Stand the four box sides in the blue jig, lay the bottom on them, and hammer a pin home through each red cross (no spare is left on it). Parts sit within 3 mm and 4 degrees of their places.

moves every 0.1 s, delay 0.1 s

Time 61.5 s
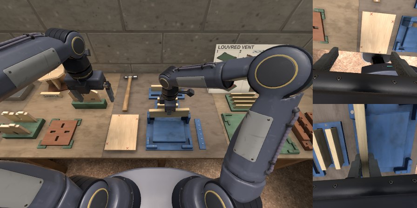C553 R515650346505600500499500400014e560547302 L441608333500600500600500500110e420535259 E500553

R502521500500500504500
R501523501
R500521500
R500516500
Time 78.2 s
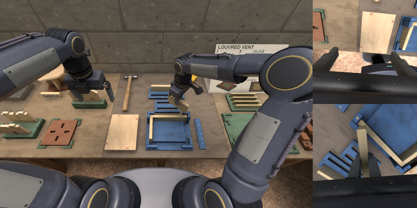C553 R527641354500600500428500431014e565543295 L441608333500600500600500500110e420535259 E500553

R510499477500520500500
R510499478500519500500
R511499478500519500500
R510499478500519500500
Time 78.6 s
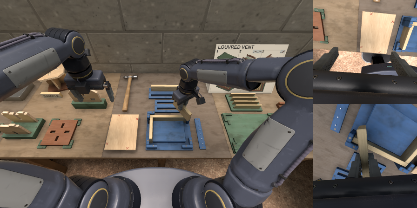C553 R531641344500600500411500454014e567540287 L441608333500600500600500500110e420535259 E500553

R510499478499520500500
R510500478500519500500
R510500478500519500500
R509501480500519500500
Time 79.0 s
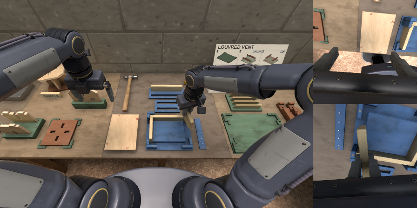C553 R535641335500600500402500480014e569537279 L441608333500600500600500500110e420535259 E500553

R508504484500517500500
R506510488500511500500
R504513492
R502510495
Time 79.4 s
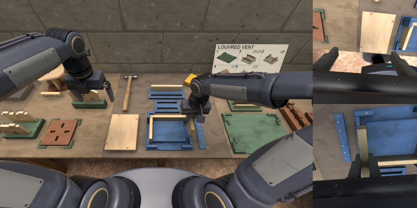C553 R538644330500600500400500501014e569536277 L441608333500600500600500500110e420535259 E500553

R501504498500500500500
R500499499
hold
hold
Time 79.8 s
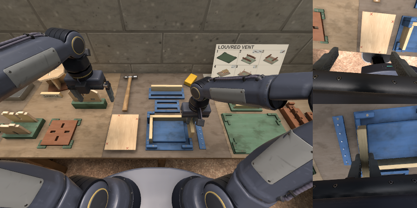C553 R538646329500600500400500501014e569537277 L441608333500600500600500500110e420535259 E500553

hold
R498505500
R497511500
R498520500
R501526499
